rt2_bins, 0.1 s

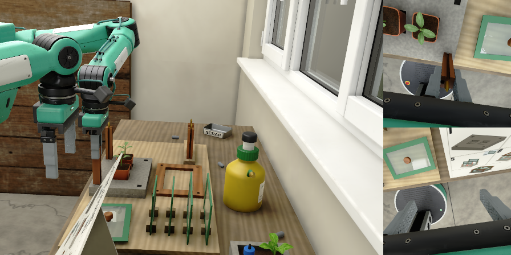R 440 -375 243, 0 0 -100, 0 -100 0, 110. L 448 -94 138, 0 0 -100, -1 -100 0, 19. Base. Camera 668 -1088 567, 4 95 -32, 100 -2 6

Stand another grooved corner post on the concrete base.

0 128 128 128 128 128 128 0 128 128 128 128 128 128 254 128 128 128
